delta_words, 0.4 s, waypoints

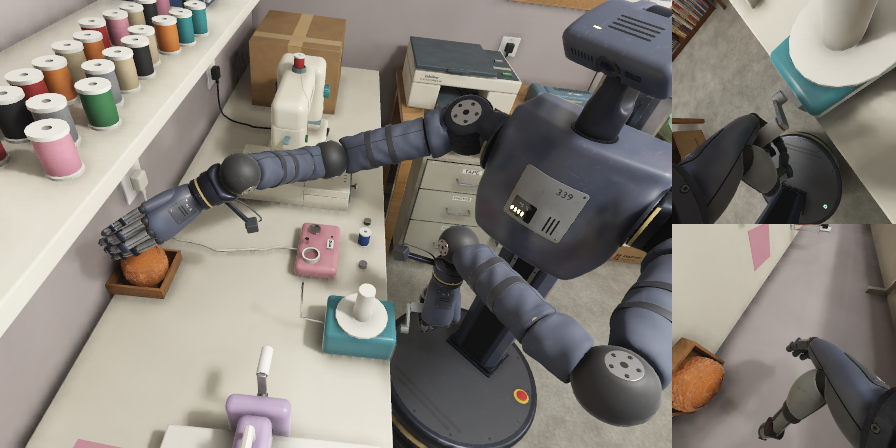R -316 550 543, -82 50 27, -31 0 -95, 96, tips 15 -18 120, 21 112 121, 4 112 122, -13 113 118, -28 110 98. L 260 728 524, 3 87 50, 5 -50 87, 0, tips 18 -41 107, 19 -53 109, 7 -43 74, -10 -40 66, -21 -39 60. Camera 1506, 6 68 73, 100 -9 0

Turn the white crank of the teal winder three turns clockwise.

R right 0 tipaway 0t501500500i500499500m500500500r500500500l500500500 L left 1 down 59 near 31 tipaway 0t500498498i501503498m500500495r500500495l501500495
